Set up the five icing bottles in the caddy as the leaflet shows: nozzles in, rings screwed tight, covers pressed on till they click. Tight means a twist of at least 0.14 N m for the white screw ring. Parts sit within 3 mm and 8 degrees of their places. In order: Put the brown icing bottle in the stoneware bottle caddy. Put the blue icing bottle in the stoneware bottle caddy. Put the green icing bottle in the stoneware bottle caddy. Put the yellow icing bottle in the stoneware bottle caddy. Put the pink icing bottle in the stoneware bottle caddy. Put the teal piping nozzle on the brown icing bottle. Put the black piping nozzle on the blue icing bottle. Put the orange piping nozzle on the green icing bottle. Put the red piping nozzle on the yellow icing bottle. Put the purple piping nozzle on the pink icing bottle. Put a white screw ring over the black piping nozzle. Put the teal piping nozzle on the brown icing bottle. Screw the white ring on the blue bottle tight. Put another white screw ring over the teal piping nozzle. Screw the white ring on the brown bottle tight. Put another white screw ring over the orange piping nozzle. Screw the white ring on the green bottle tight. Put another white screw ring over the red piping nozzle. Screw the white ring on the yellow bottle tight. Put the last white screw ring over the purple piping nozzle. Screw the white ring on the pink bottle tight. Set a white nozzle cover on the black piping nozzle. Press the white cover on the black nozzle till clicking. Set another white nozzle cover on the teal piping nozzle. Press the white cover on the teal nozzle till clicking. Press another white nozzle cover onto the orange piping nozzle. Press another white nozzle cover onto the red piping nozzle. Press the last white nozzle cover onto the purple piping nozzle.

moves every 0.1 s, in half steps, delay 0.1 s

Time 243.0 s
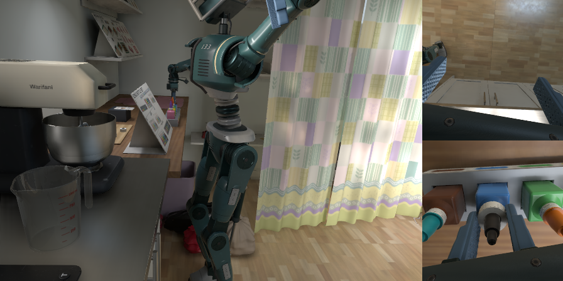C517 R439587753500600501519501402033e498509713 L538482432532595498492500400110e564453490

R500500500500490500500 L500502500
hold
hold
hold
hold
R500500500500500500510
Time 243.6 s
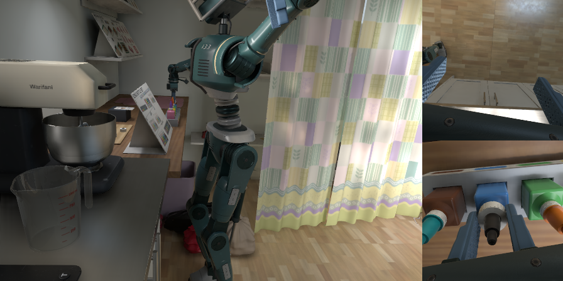C517 R439587753500600501519501402033e498508713 L538482432532595498493500400110e564453490

hold
hold
hold
R498492501500498500500
R496474497499496498500
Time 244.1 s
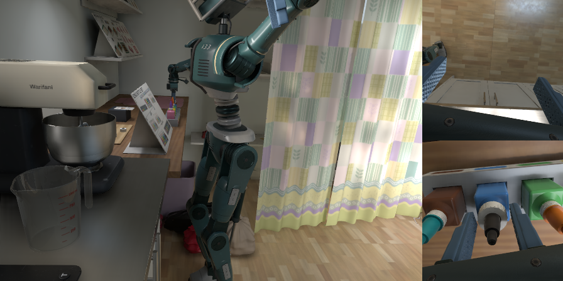C517 R439587753500600501519501402043e498508713 L538482432532595498492500400110e564453490

R483462486499482498500
R464460472500462500500e494496501 L500500500
R446468457500444500500
R438478450500434500500
R439488447500430500500
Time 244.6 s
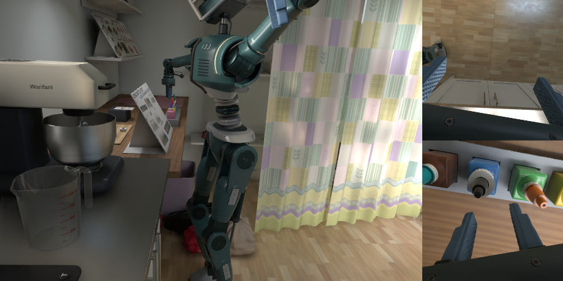C517 R431578746500600500548500412043e497506713 L538482432532595498492500400110e565453490

R441494443500430500500e465502503
R443498443498430501500e465508503
R445500442498430501500e464508502
R448502440500430500500e462502501
R450504439500430500500e463502500
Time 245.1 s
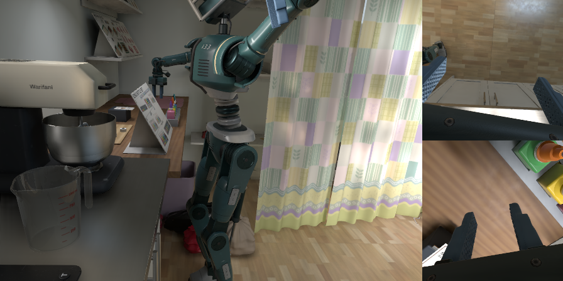C517 R415577732500600500591500459043e487506714 L538482432532595498493500400110e564453490

R452504438500428500505e461502499
R453508437500428500500e460504497
R457508435500430500500
R460508436500430500500
R461508435498430501500
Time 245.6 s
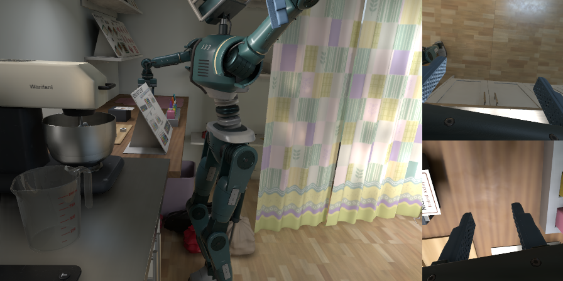C517 R403578715501600500598499522048e477507713 L538482432532595498492500400110e564453490

R465512433498430501500
R467512432500430500500
R470512430500430500500
R472512429500430500500
R474512428498430501500
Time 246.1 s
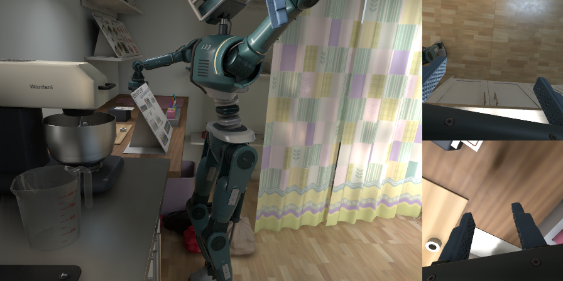C517 R394582697501600500564499577048e466507711 L538482432532595498492500400110e564453490

R475514427498430501500
R479514425498430501500
R481516424500430500500
R484516422500430500500
R487518423500430500500
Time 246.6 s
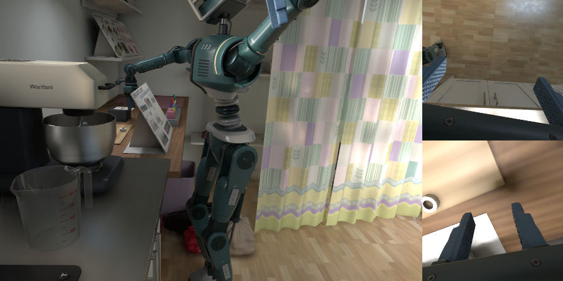C517 R388585678501600500505500600048e454509707 L538482432532595498492500400110e564453490

R488518420498430501500
R489520422498432501500e453504473
R493522422498432501500e451502470
R496522427500438500500
R497522437500448500500
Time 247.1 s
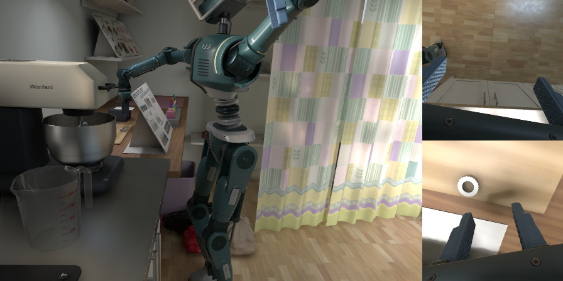C517 R385591657501600500445500584048e442510700 L538482432532595498493500400110e565452490

R498520455498462501500
R501518472498476501500
R501512486500488500500
R501506493
R499502498500498500500
